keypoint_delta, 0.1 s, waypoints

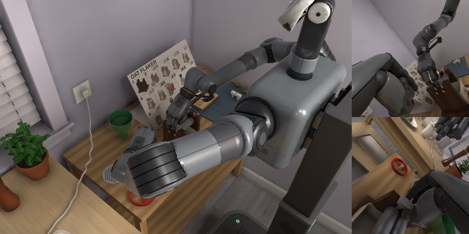R -1 928 914, -17 98 10, -61 -2 -79, 15, tips 17 32 123, 25 63 125, 6 63 124, -14 42 56. L -82 830 739, 17 77 62, -19 64 -74, 0, tips 23 -44 80, 24 -48 124, 6 -44 75, -13 -40 67. Base. Camera 1090, 0 69 72, 100 0 0

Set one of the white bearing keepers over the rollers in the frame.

R500501500497500497503500504t500500500i500501500m500501500r500500500 L500500500t500499500i500501500m500501500r500501499 B500500499
